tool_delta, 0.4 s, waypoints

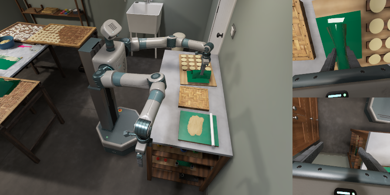R -26 921 440, 0 100 0, 26 0 96, 128. L 506 1014 1285, 0 100 0, 11 0 99, 35. Base. Camera 1971, -1 72 69, 100 1 0

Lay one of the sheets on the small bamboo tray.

R500499500500500500500 L530404477500500504497 B500500500
